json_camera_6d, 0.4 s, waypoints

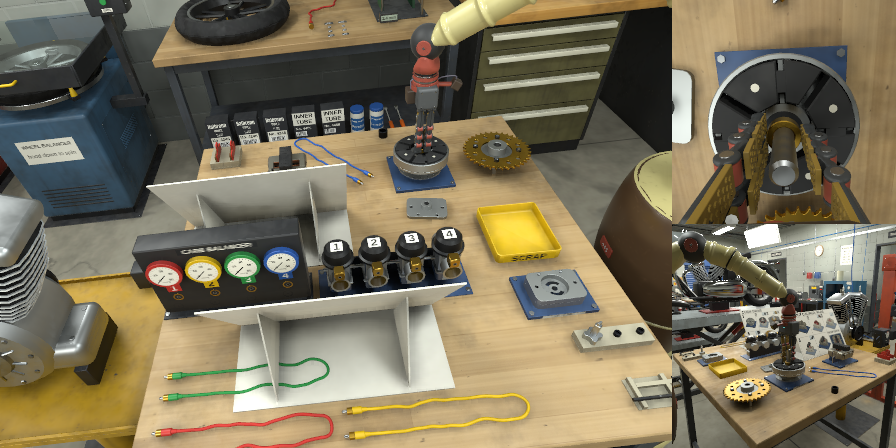R 238 -231 1228, 7 72 69, -8 -69 72, 32. Base. Camera 810, -8 -72 -69
{"arm": {"position": [0.238, -0.231, 1.228], "rotation": [-0.994, 0.106, -0.004, -0.076, -0.688, 0.722], "gripper": 0.032}, "base": [0.000, 0.000, 0.000]}

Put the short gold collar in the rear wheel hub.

{"arm": {"position": [0.237, -0.232, 1.228], "rotation": [-0.995, 0.101, -0.006, -0.075, -0.690, 0.720], "gripper": 0.069}, "base": [0.000, 0.000, 0.000]}
